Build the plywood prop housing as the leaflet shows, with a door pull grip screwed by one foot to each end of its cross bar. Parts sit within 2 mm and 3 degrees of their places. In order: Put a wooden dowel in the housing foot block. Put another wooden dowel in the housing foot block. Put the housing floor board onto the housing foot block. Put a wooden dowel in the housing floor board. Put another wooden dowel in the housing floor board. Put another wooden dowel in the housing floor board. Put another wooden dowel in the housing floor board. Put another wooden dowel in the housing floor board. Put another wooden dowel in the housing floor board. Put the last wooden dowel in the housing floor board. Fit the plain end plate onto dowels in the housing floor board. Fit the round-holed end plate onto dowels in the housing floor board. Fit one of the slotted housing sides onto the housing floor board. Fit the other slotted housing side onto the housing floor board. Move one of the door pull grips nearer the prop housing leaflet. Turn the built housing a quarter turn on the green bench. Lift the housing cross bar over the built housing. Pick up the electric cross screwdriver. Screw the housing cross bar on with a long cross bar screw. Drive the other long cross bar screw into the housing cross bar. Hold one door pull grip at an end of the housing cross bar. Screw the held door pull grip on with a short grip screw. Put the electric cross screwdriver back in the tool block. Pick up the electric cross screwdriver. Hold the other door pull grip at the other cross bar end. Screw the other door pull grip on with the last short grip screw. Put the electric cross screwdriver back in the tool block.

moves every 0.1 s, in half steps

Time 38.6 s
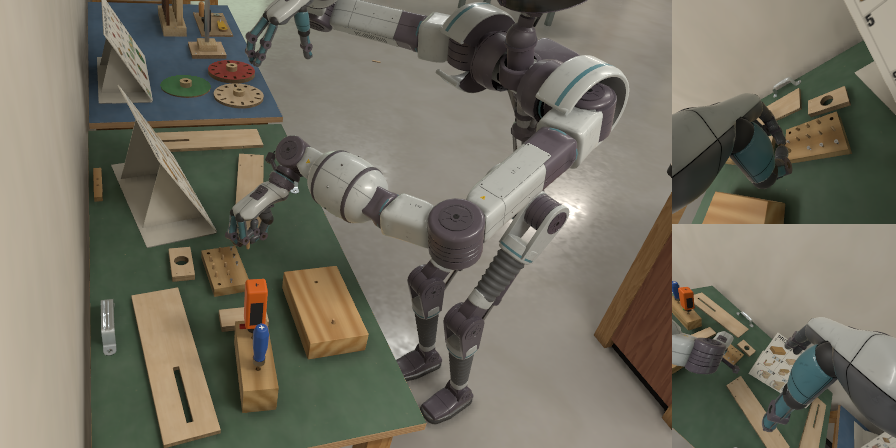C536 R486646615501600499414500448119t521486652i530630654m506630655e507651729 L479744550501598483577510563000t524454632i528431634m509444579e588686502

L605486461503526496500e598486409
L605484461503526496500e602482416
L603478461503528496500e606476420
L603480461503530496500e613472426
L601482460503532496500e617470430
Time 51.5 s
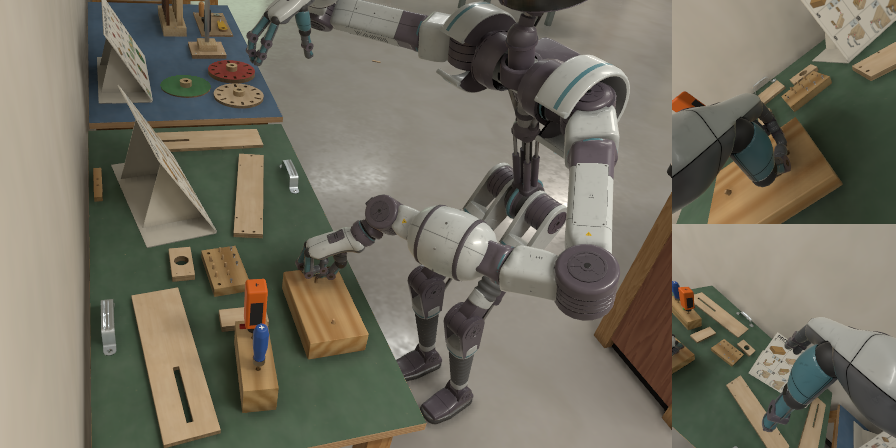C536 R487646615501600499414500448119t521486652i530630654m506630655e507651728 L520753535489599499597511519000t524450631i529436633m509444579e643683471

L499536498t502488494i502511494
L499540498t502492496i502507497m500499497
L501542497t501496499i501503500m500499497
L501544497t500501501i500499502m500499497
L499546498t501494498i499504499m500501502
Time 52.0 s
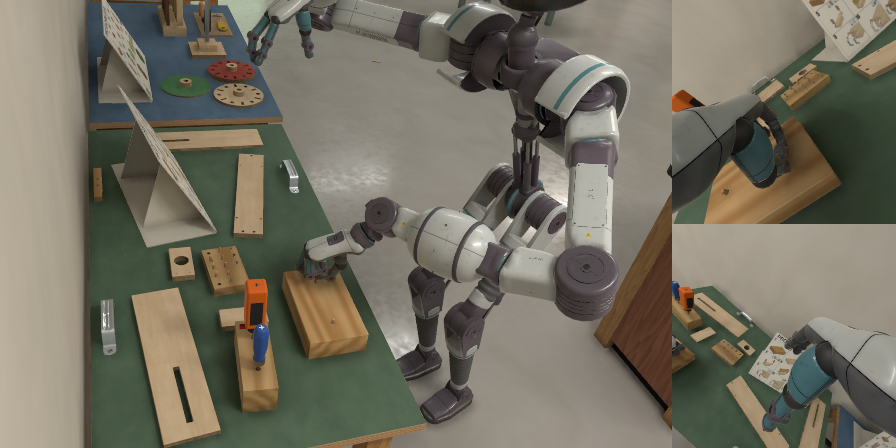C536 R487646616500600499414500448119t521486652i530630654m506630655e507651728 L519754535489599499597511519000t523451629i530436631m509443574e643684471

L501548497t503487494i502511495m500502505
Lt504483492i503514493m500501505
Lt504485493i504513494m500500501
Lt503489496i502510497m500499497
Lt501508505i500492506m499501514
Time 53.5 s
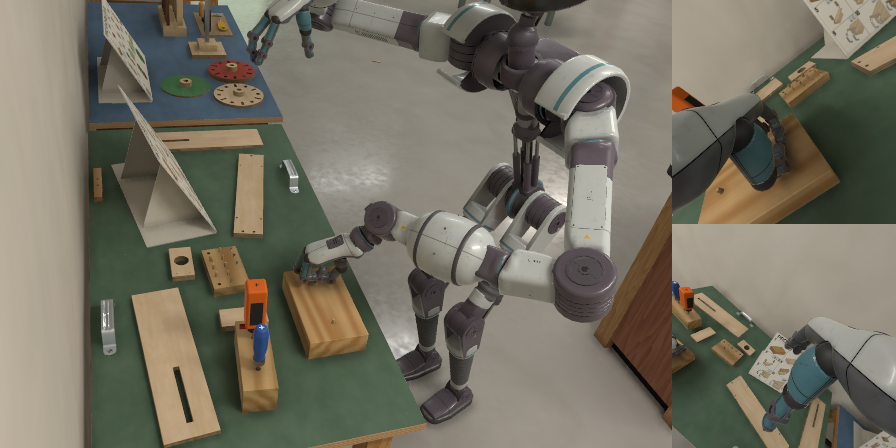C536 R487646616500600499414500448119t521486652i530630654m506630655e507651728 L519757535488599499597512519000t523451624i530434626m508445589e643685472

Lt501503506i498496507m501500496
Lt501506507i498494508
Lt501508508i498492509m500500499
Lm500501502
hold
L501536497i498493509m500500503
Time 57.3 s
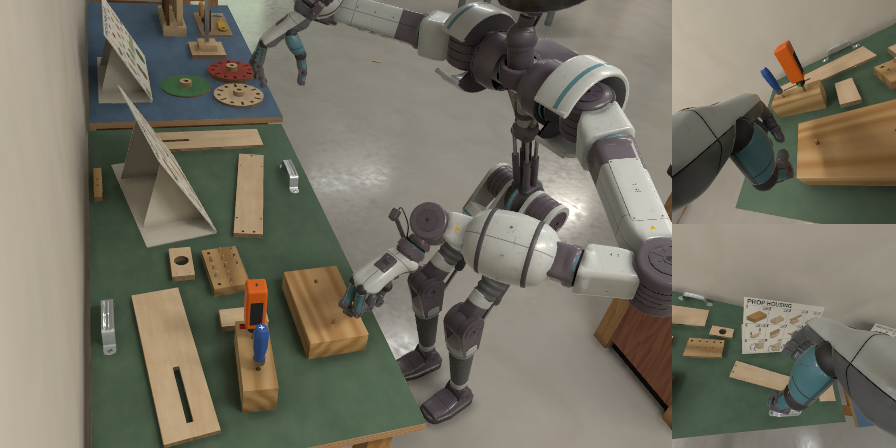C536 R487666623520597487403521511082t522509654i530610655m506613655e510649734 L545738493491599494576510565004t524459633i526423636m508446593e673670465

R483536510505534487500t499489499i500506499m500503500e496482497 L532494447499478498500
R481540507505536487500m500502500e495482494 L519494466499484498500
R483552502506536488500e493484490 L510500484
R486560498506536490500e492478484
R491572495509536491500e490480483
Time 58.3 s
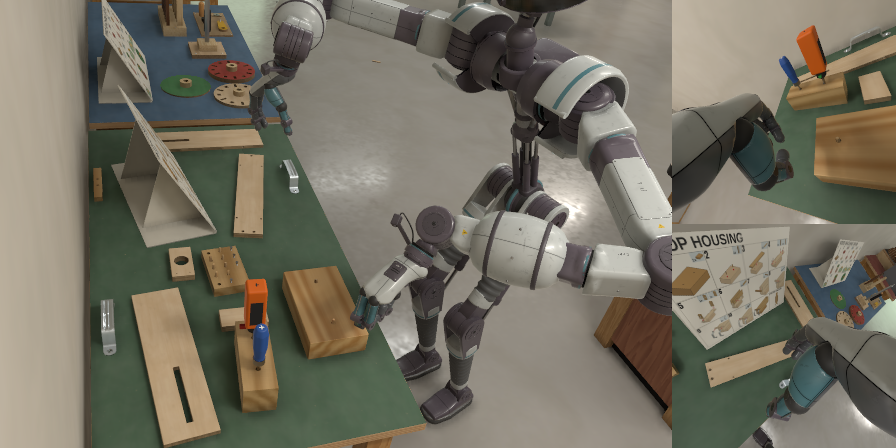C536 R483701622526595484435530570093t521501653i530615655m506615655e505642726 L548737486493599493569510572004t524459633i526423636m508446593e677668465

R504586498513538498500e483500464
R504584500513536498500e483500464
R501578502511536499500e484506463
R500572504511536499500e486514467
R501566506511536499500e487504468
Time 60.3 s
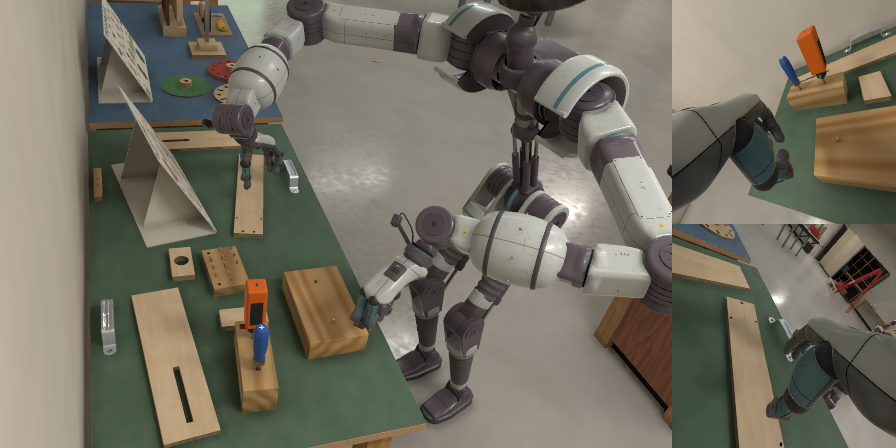C536 R476747634510599493559499581093t521501653i530615655m506615655e498654707 L548737486493600493569510572004t524459633i526423636m508446593e677668465

R487508515505538502500
R488506512505538502500
R490506511505538502500
R490506511506536504500e502500508
R488506512506536504500e503498510
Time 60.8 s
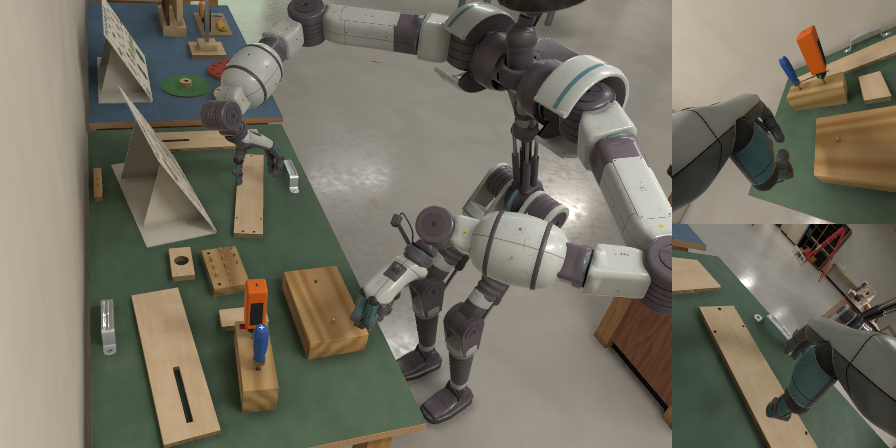C536 R473749637506600495581498559093t521501653i530615655m506615655e499656710 L548737486493600493569510572004t524459633i526423636m508446593e677668465

R489504510505538502500
R491504509504538503500
R495506507504538503500
R496506506504538503500
R497506504504536503500
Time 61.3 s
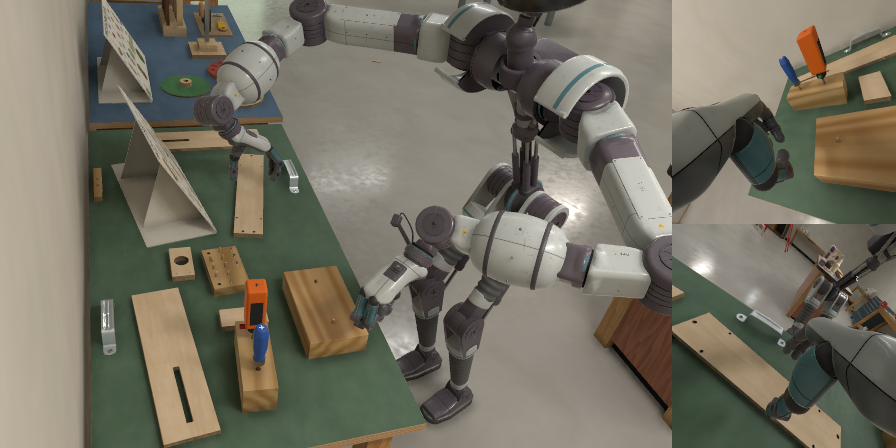C536 R470750639502600499597498525093t521501653i530615655m506615655e501657713 L548737486493600493569510572004t524459633i526423636m508446593e677668465

R496506502502532504500
R498506501502526504500
R498504501501516502500
R500502500500510500500
hold
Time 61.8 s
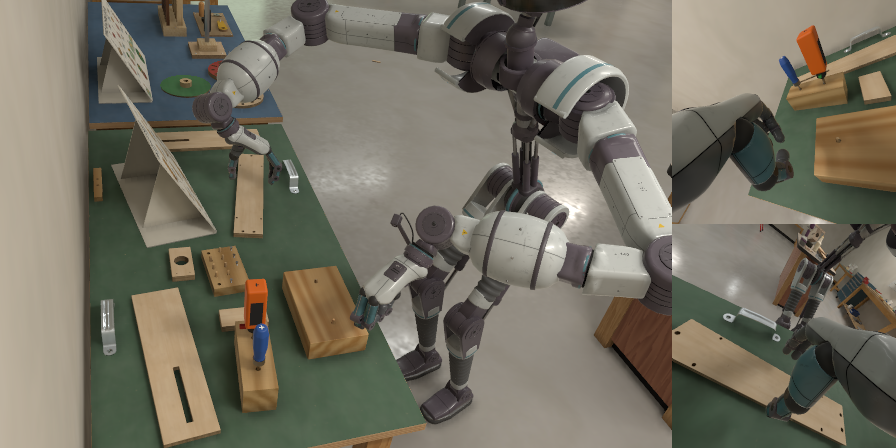C536 R470751639501600500600499508093t521501653i530615655m506615655e502658716 L548737486493600493569510572004t524459633i526423636m508446593e677668465

R501500502500502500500
hold
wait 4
L500498500
hold
L500498500
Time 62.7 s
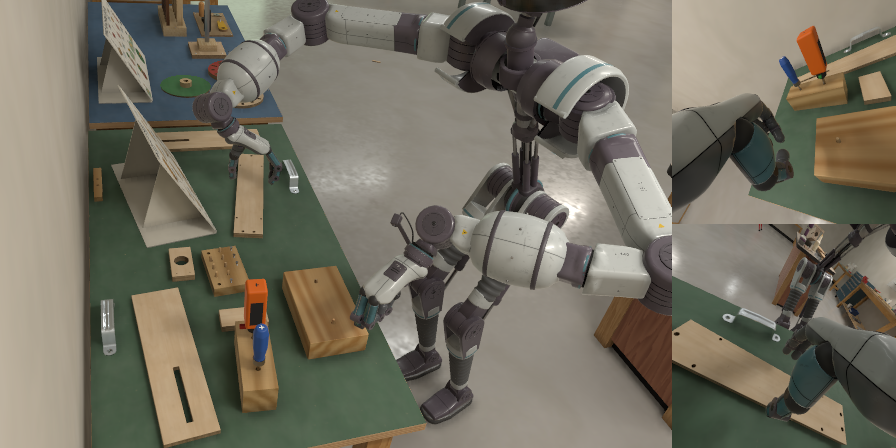C536 R470751639501600500600499507093t521501653i530615655m506615655e502658717 L548737486493600493569510572004t524459633i526423636m508446593e677668465

hold
hold
R496518502
R493536503
R493546503e496512487
R494540501
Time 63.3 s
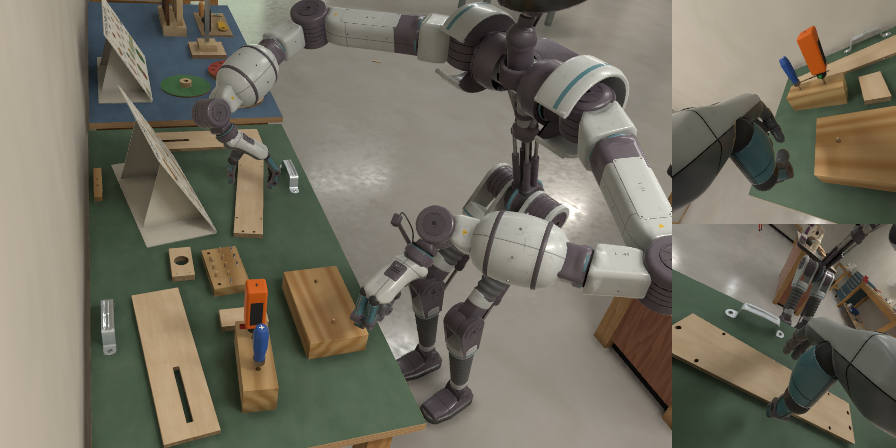C536 R469756640501600500600499507093t521501653i530615655m506615655e501660715 L548737486493600493569510572004t524459633i526423636m508446593e677668465

R497530499
R499518503501500502500
R501510502
R500504500
hold
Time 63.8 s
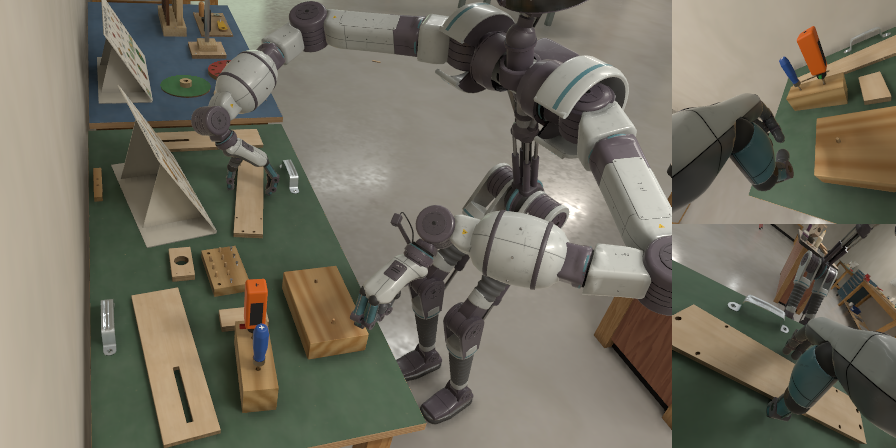C536 R469762640500600501600500507093t521501653i530615655m506615655e501661714 L548737486493599493569510572004t524459633i526423636m508446593e677668465

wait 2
R500500500
hold
R500504500
R500506500
R500508500
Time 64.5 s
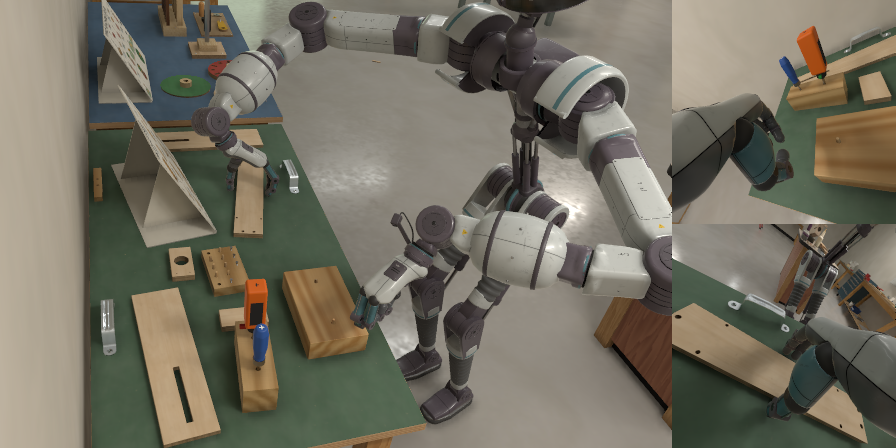C536 R468763640500600501600500507093t521501653i530615655m506615655e501662713 L548737486493600493569510572004t524459633i526423636m508446593e677668465

R500506500
R500506500
R500506500498500501500
R502508499
R503508501
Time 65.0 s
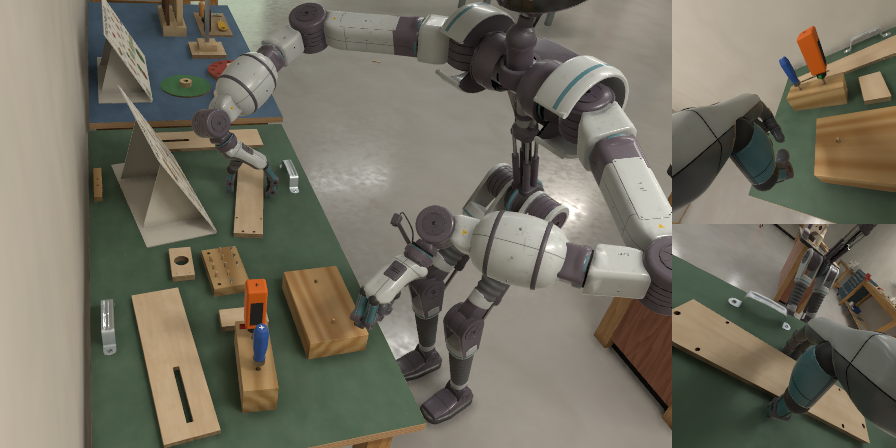C536 R468764640500600500600500507093t521501653i530615655m506615654e501662713 L548737486493600493569510572004t524459633i526423636m508446593e677668465

R500500500
hold
hold
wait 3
R503502501
R503504501
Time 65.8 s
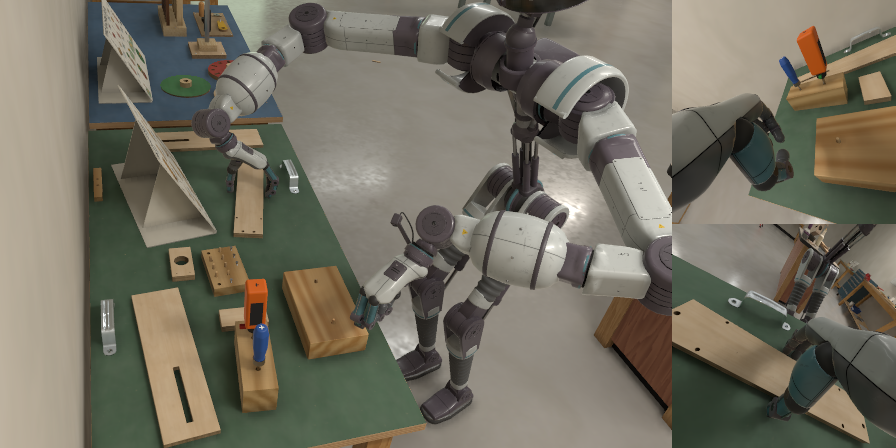C536 R469764640500600500600500507093t521501653i530615655m506614654e501662713 L548737486493600493569510572004t524459633i526423636m508446593e677668465

R503506501502498499500
Rt500502500i500498500m500498500
R502504499t500505500i500495500m500495500
Rm500495500
R500504500t500505500i500495500m500495500
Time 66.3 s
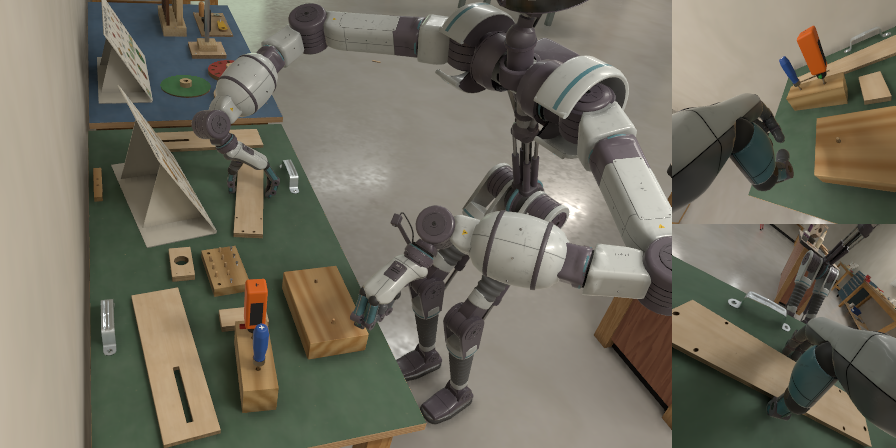C536 R469764640501600500600499508088t521503653i530612655m506612654e501663713 L548737486493600493569510572004t524459633i526423636m508446593e677668465

Rt500505500i500495500m500495500
Rt500505500i500495500m500495501
Rt500505500i500495500m500495501
Rt501500500i500495500m500495500
Ri500499500m500495500
Rm500495500
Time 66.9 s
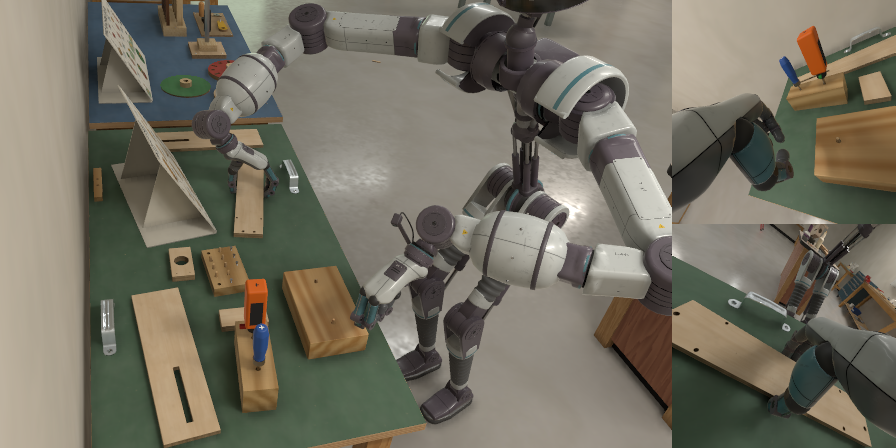C536 R469764640501600500600499508078t521507653i530605655m506606654e501663713 L548737486493600493569510572004t524459633i526423636m508446593e677668465

Rt500507500i500496500m500498500
Rt501524499i500486499m500494499
Rt502538495i500476497m500488498
Rt503542493i500473496m500486498
Rt503542493i500471496m500485498
Rt503542493m501484498
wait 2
R500492500 L500478500
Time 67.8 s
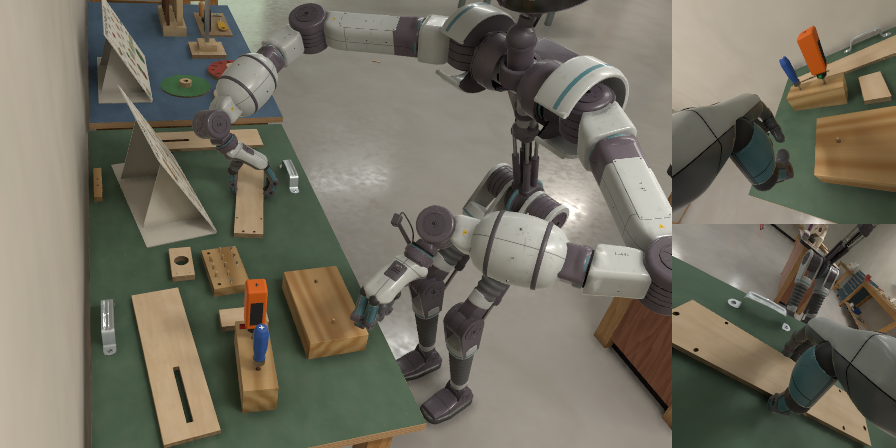C536 R469764640500600501600500508073t522510653i530603654m506604654e501663713 L549737486493600493569510572004t524459633i526423636m508446593e677668465

R500474500 L500454500
R500448500 L498424501
R503428496503500501500 L501408502
R516414473507500505500 L503402501e502464495
R529412446514500511500 L502408499e502466495
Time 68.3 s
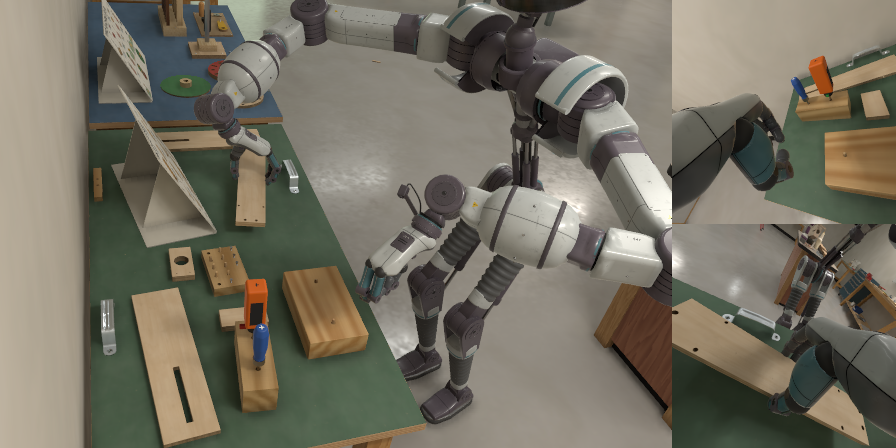C536 R471749637497600504600502508073t521510653i531603655m506604654e501657716 L548716487492599493569510571004t524459633i526423636m508446593e678662464

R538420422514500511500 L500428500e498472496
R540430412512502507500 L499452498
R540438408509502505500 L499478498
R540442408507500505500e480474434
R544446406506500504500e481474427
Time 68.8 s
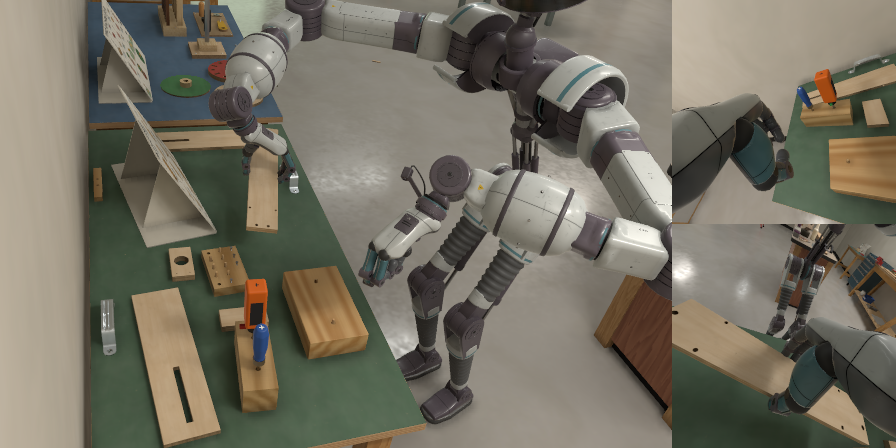C536 R480733617491599513599508508073t521510653i531603655m506604654e497649703 L548707486493600493569510572004t524459633i526423636m508446593e678658463

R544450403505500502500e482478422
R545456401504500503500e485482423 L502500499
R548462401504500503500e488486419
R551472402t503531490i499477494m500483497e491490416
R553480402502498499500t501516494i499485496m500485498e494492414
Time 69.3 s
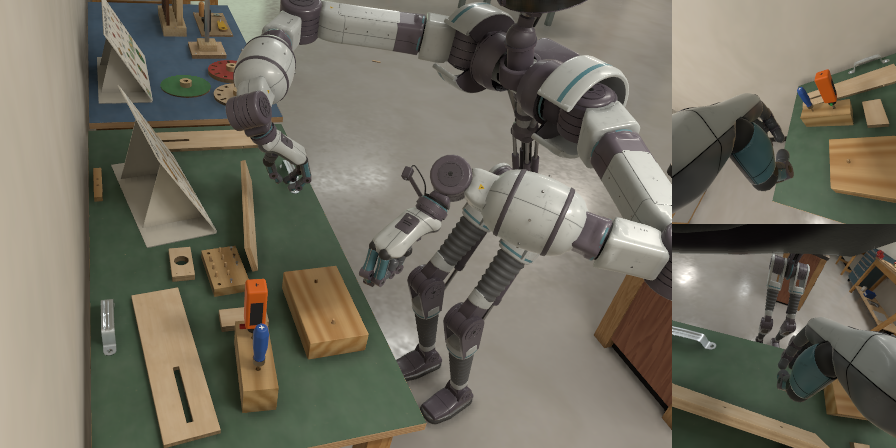C536 R492722592488598517599511508008t524552646i530574650m507587652e493644682 L548707486493599493569510572004t524459633i526423636m508446593e678658463

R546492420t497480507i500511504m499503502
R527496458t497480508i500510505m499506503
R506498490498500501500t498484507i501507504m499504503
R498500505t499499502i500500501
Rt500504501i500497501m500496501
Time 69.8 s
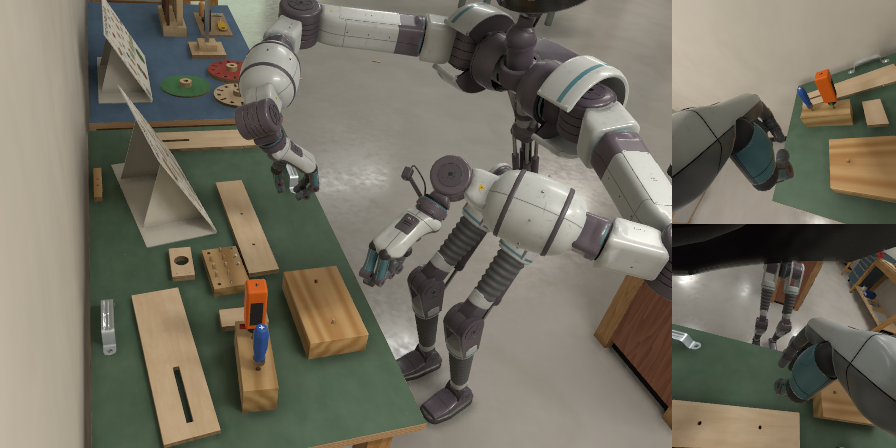C536 R499721582488598518599511509022t521539653i530579654m506584654e493644672 L548707486493599493569510571004t524459633i526423636m508446593e678658463

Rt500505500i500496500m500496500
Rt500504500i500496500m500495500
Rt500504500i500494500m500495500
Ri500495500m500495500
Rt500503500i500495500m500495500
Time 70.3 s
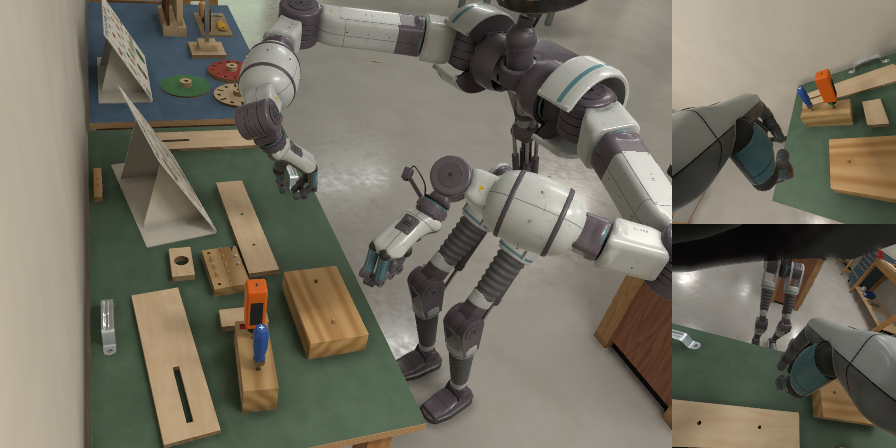C536 R499721582488598517599511509010t522545653i530572655m506577654e493644673 L548707486493599493569510572004t524459633i526423636m508446593e678658463

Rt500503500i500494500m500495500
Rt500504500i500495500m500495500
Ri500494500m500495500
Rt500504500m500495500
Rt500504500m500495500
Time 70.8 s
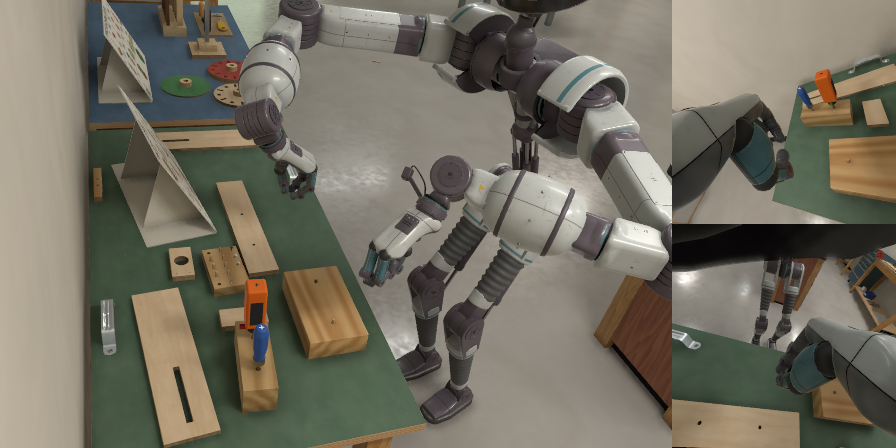C536 R499721582488598517599511509000t522548653i530566655m506570655e493644673 L548707486493599493569510572004t524459633i526423636m508446593e678658463

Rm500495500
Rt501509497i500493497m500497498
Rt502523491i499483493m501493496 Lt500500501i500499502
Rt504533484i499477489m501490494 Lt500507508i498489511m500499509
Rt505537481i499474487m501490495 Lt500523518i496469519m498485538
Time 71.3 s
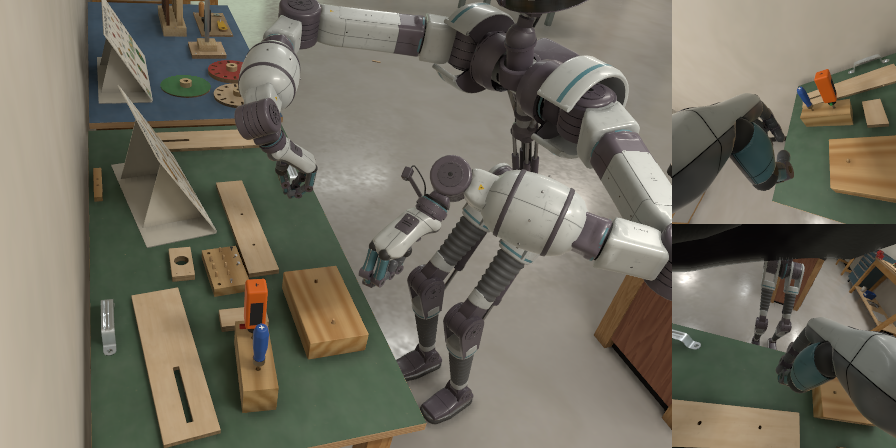C536 R499721582488598517599511509000t520554652i529565655m506562652e493644673 L548707486493599493569510572011t524463638i525417643m508446598e678658463

Rt506534482i500475487 Lt500542519i499455516m498459556
Rt506533482 Lt501545511i504459506m498434549
Rt506532482i500476488 Lt499532502i507477498m499442525
Rt505531482i501476488m500493497 Lt497516498m500464506
Rt505530482i502477488 Lm500482500
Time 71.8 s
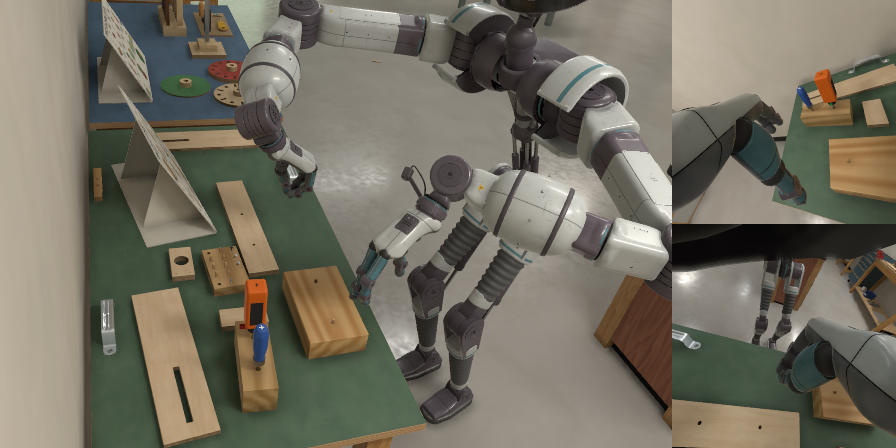C536 R499721582488598517599511509000t519554651i528565654m506562652e493644673 L548707486493599493569510572119t522513652i529370653m506376655e678658463

Rm499494497 Li501500500
Rt505527484i503480490m500496498
R493506503t505521488i506485493m499500499
R480520514t502493499i506507501m498518504
R462536527498496496500t501459503i504537505m498544506
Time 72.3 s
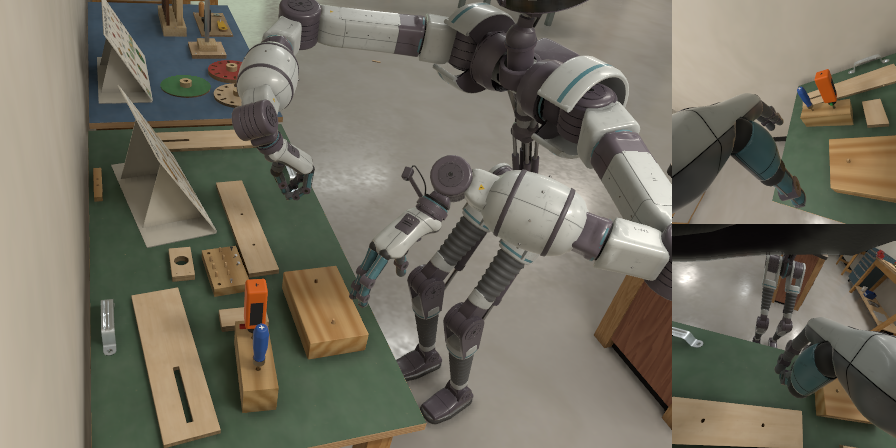C536 R497722583488598517599511509000t520556648i532564653m504565652e493645673 L549707486493599493569510572119t521513652i530370653m506370655e678658463

R444552540492488493500t498447504i502549505m498546505
R432560548488480488500t500454502i500544501m500537500
R428562553487478486500t501473499i500523497m503519498
R427560551487478486500t501489499i498508497m503508498
R427560551488478488500t501496500i499505497
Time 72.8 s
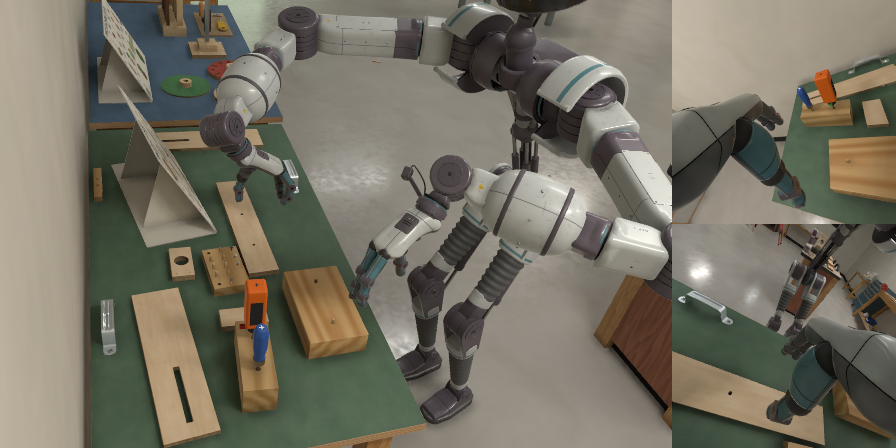C536 R480737594497600506597502524095t520499652i531613658m504616655e493655680 L548707486493599493569510571119t521513652i530370653m506370655e678658463

R436558546490482489500
R452552534495488494500t501501501i500502498
R470542521497494499500i499501499m501499500e501512493
R486530509t501502501
R495516503i499499499
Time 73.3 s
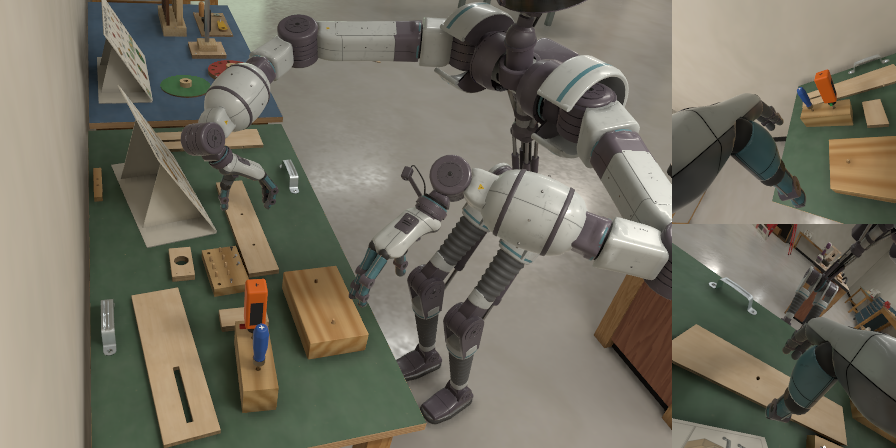C536 R469750602502600501594498533096t521500653i530616656m506615655e494660679 L548707486493599493569510572119t521513652i530370653m506370655e678658463

R500510500
R498504501
Rt500501500i500499500
R500502500
hold
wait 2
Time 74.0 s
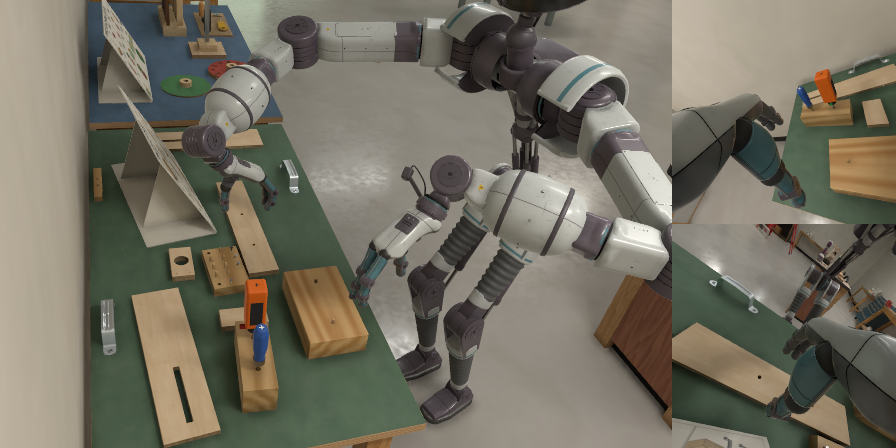C536 R469751602502600501594498533093t521501653i530615655m506615655e494661679 L548707486493599493569510572119t521513652i530370653m506370655e678658463

R499516498
R498536496
R499550498
R499548498
R500542500500500500500
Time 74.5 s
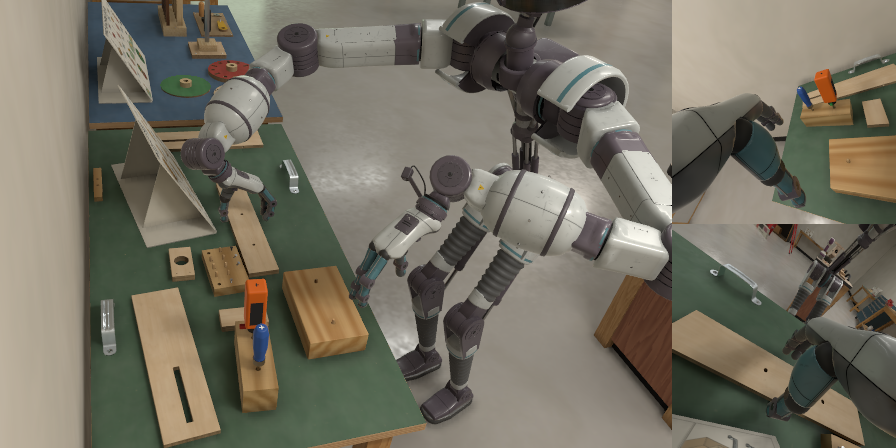C536 R469761601502600501594498533093t521501653i530615655m506615655e495666676 L548707486493599493569510572119t521513652i530370653m506370655e678658463

R502534499
R500524500
R500516500
R500512500
Rt500502500i500499500m500499500
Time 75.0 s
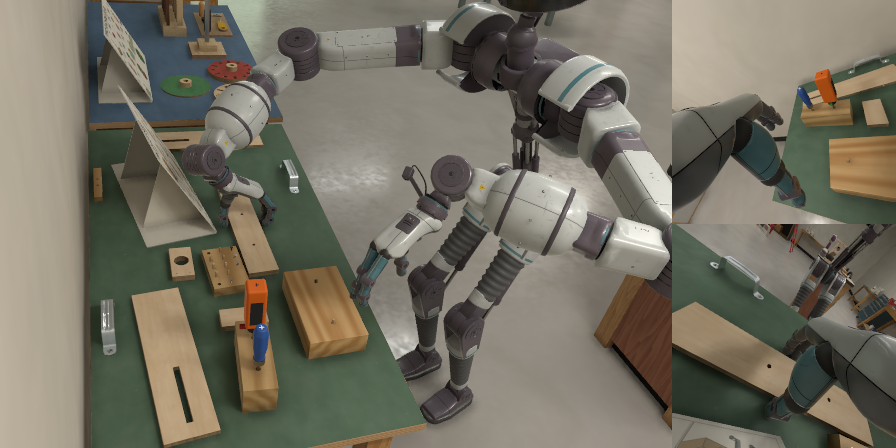C536 R469764601501600501594499533093t521501653i530615655m506615655e495668675 L549707486493599493569510572119t521513652i530370653m506370655e678658463

R498512501t500505500i500496500m500496500
Rm500495500
Rt500506500i500496500
Rt500507500i500496500
Ri500496500m500495501
Rt500508501i500496500
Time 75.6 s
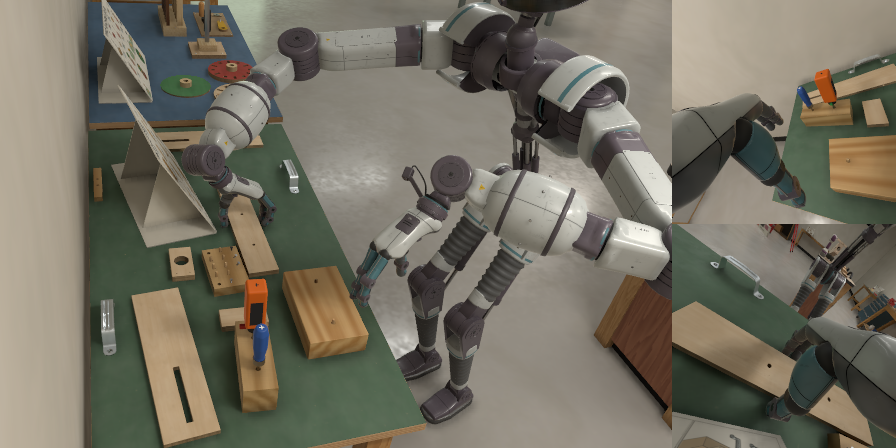C536 R469764601501600501594499533089t521502653i530609655m506614654e495668675 L549707486493599493569510572119t521513652i530370653m506370655e678658463

Rt500508501i500496500m500495500
Rt500508501i500496500
Rt500507500i500501500m500495500
Rm500495500
Rm500495500
Rt500507500
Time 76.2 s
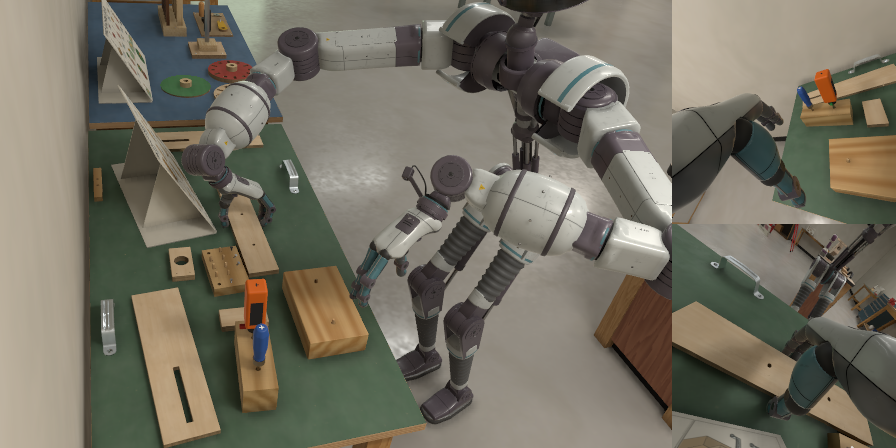C536 R469764601501600501594499533083t521504653i530608655m506608654e495668675 L549707486493599493569510572119t521513652i530370653m506370655e678658463

Rt500508501m500495501
Rm500500501
hold
hold
Rt500506500
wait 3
Rt500506500
hold
hold
Rt500506500
hold
Rt500506500
Rt500506500
Rt500506500
hold
Rt500506500
Rt500502501
Rt501509500i500495500m500497500
Rt501517500i500490500m500494500
Rt502525498i500486499m500492499
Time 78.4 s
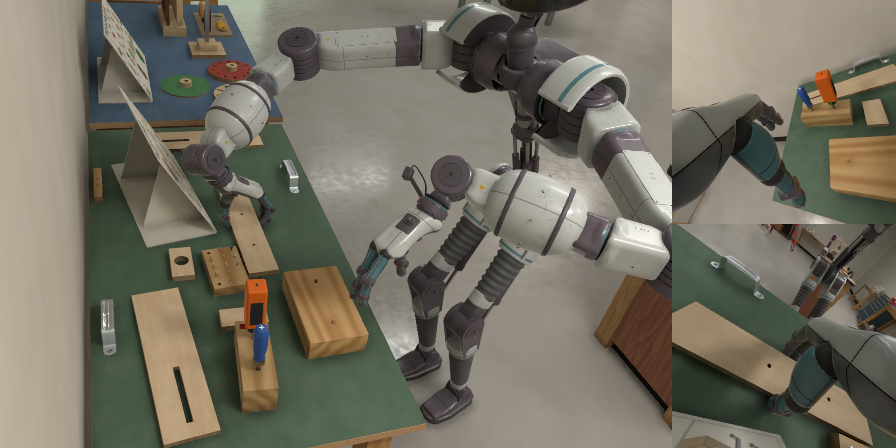C536 R469764601501600500594499533076t521510653i530606655m506607654e495668675 L549707486493599493569510572119t521513652i530370653m506370655e678658463

hold
Rm500492499
Rt502525498i500487500
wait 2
R501506502501500497500
R500498500
R500488500500500500500
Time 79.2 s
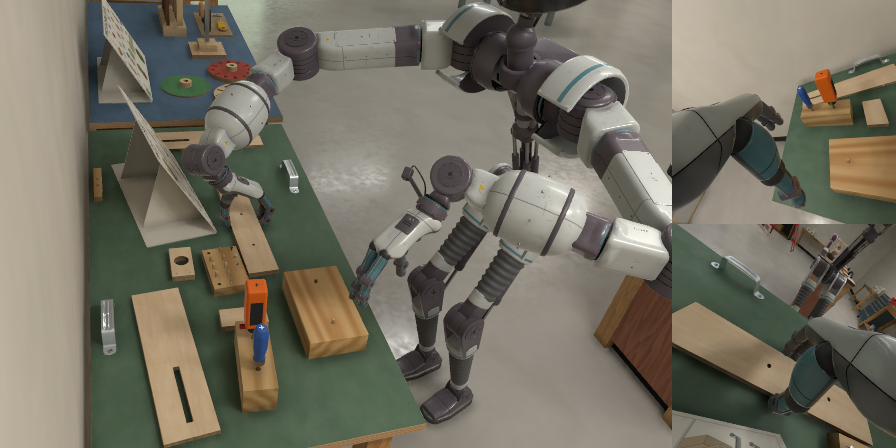C536 R469764601501600501594499533074t521511653i530605655m506606654e495668675 L549707486493599493569510572119t521513652i530370653m506370655e678658463

R500480500
R500476500
R502478499
R502484499
R500490500
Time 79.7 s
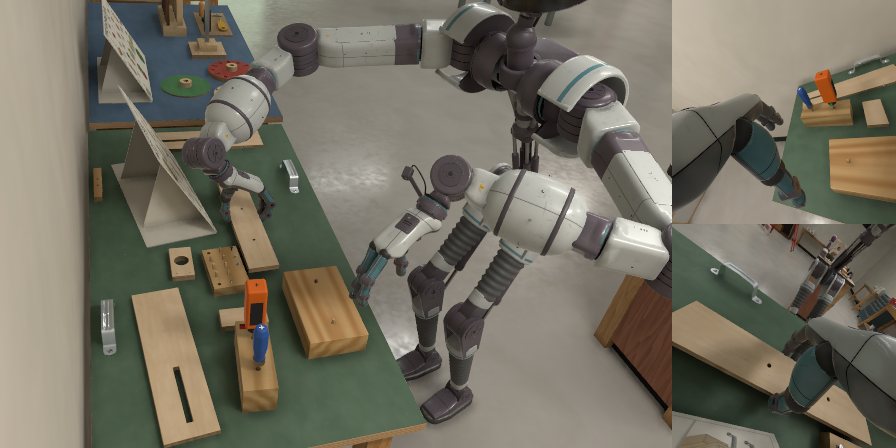C536 R469759601500600501594500533074t521511653i530606655m506606654e495666677 L548707486493599493569510572119t521513652i530370653m506370655e678658463

R500496500
hold
hold
hold
hold
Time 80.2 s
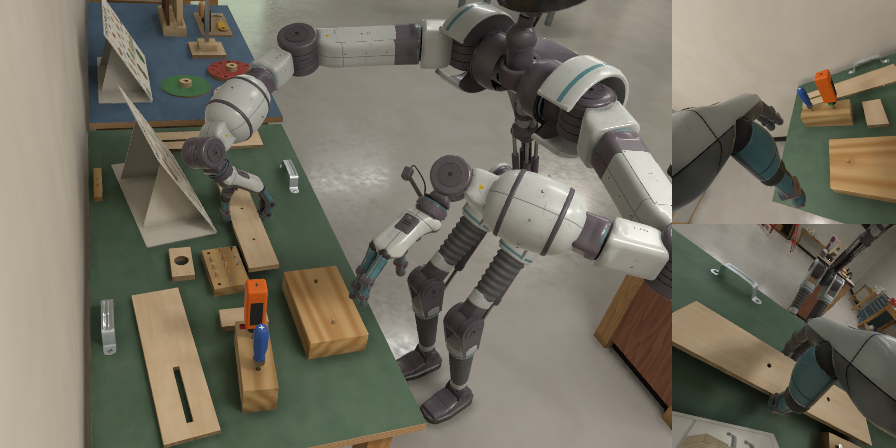C536 R469759601500600501594499533074t521511653i530606655m506606654e495665677 L548707486493599493569510572119t521513652i530370653m506370655e678658463

R500474500 L500494504496508500500t500497501i500507501m500504500
R503448501501502497500 L498484510490516498500t500496501i500508501m500505500
R514428506500508487500 L500474513486524498500i500507501
R531428514501516475500e499482525 L500470518485528496500t500496501m500504500
R545428516501518466500e500486529 L501468520483532497500t500496500m500504500
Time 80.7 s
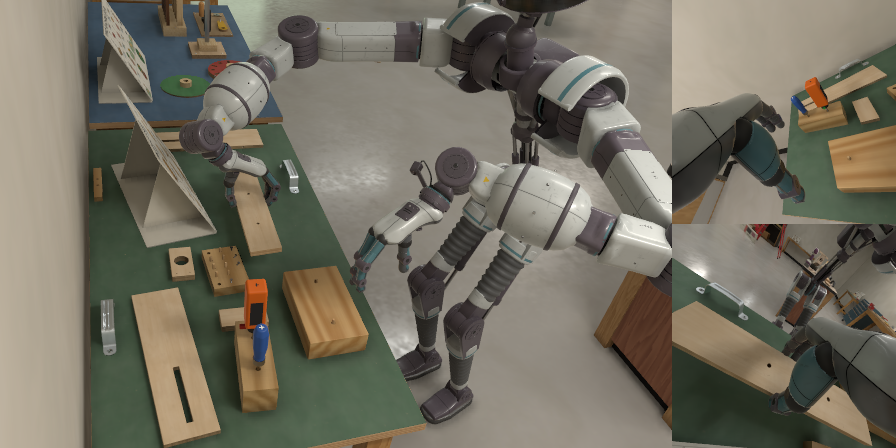C536 R472747602509600501596491528074t521511653i530606655m506606654e494661681 L548702488493599485579515559112t522509653i530379655m506375655e679657463

R553426512501518464500 L499468521481534498500t500496501i500502500m500501500
R560428505500516462500 L500470518480534496500t500487502i500509501m500503500
R564428496500514462500 L501472520482532495500t500499500i500499500m500502500
R563430488499512461500t500524498 L501472520483532497500t500493501i500503501m500503500
R559434480498512459500 L501472520483534497500t500505499i500495500m500501500
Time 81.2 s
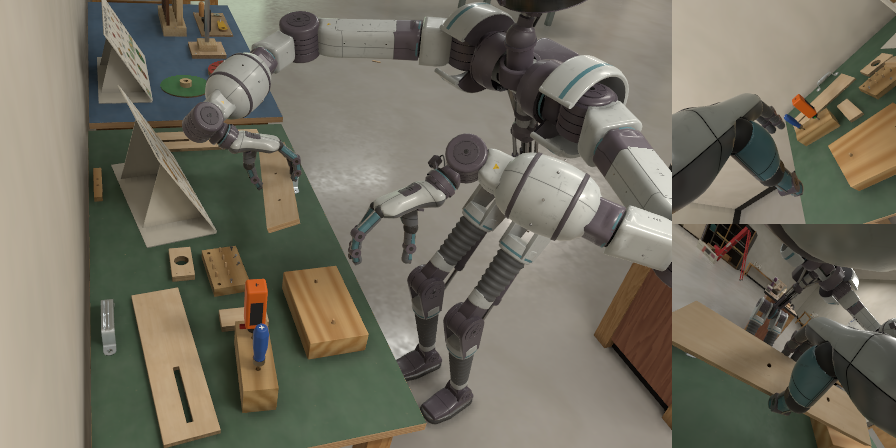C536 R490726602542591498590458514074t521511653i530606655m506606654e495660688 L548694494489595470594520527100t522501654i530382655m506379655e681654463

R557438475498512459500 L501472520480534496500t500504499i500497499
R552440470498510459500 L501474520480532496500
R551442467498510459500 L501476521483532497500i500499499
R547446464498510459500e500516491 L501478521483534497500e516484501
R544450463496508460500 L503478521483534497500
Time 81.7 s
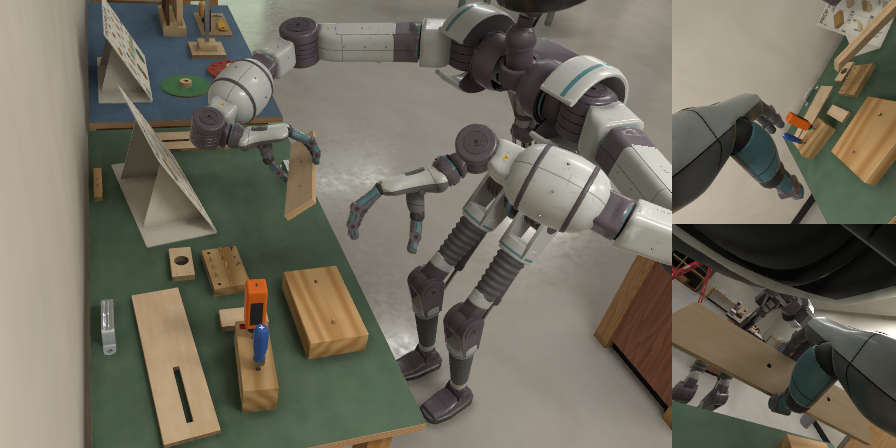C536 R504710594570571492571430507074t521511653i530606655m506606654e495664687 L548687498480589458598519494106t521505653i530379654m506379655e684651463

R544454461496508460500 L503478521482534495500
R541458460497508461500 L503478521480532496500
R536460460497508461500 L503480521481532498500
R533464462496508460500 L504482522483534497500
R532468465498506459500 L503482521482534495500
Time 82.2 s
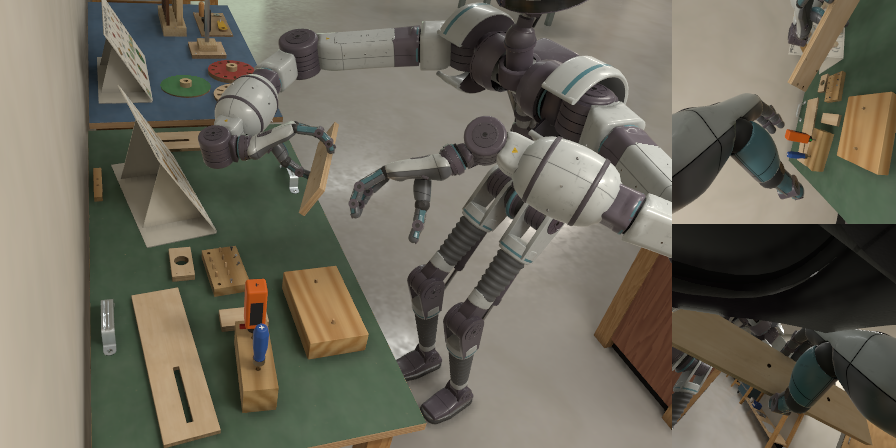C536 R515698583589543485544410505074t521511653i530606655m506606654e496671684 L548681504469582451592512462106t521505653i530379654m506379655e687648464

R533472467498506459500 L503482521482532495500
R531474467496506460500 L503484521482532495500
R529478473496506460500e510536493 L504486522483534497500
R529480473499506461500 L506486522481534498500
R528484475499504461500 L505486520480532496500
